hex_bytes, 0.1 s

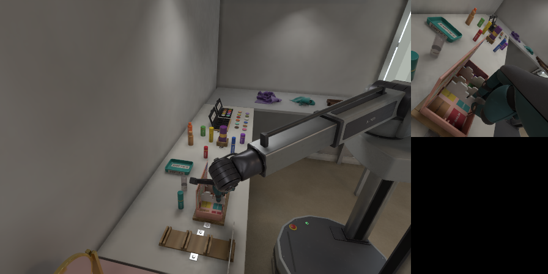R 61 537 578, -1 100 5, 18 -5 98, 0, tips 15 41 122, 23 55 121, 7 54 123, -8 28 64, -17 31 56. Base. Camera 1391, 1 46 89, 100 -2 0

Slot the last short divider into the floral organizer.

82080180F7EC7FB7F3FFF800800800800800800800800800800800800800800800800800800
